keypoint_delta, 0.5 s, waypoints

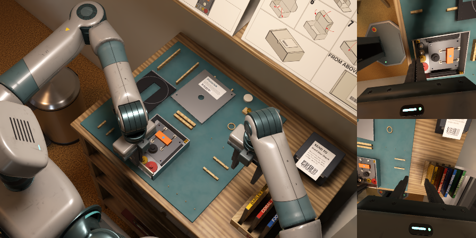R 218 1145 511, 0 100 0, 75 0 -66, 56. L -88 1280 607, 0 100 0, 68 0 74, 3. Base. Camera 1331, 3 86 51, 100 -3 0

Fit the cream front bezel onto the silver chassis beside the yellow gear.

R499501500 L500506500497500497503500503 B500500500
